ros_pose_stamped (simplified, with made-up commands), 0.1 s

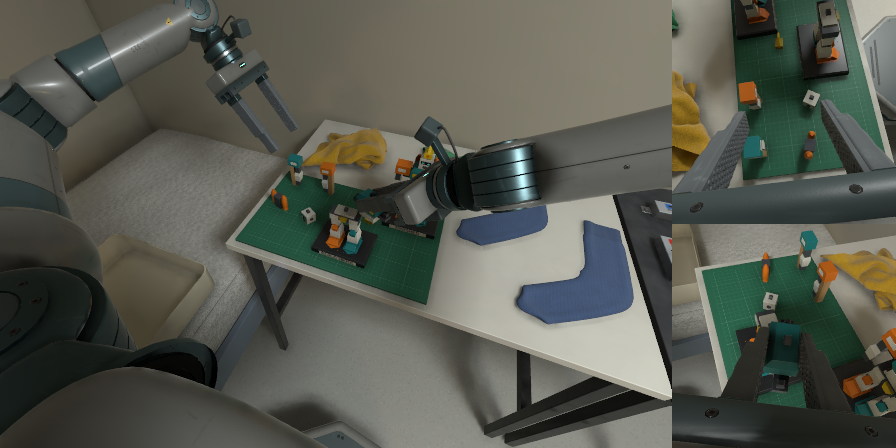R 516 191 177, 22 71 -67, 95 -30 0, 33. L 577 440 204, 8 -56 -82, -99 -14 0, 79. Camera 124 41 575, 57 33 -75, 50 -87 0
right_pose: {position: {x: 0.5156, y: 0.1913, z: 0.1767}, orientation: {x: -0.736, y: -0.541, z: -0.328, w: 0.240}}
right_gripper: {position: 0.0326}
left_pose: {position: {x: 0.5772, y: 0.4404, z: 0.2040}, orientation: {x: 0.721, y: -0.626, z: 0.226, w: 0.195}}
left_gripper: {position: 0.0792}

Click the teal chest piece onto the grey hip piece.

right_pose: {position: {x: 0.5135, y: 0.2215, z: 0.1878}, orientation: {x: -0.655, y: -0.634, z: -0.296, w: 0.284}}
right_gripper: {position: 0.0228}
left_pose: {position: {x: 0.5768, y: 0.4411, z: 0.2042}, orientation: {x: 0.720, y: -0.626, z: 0.227, w: 0.195}}
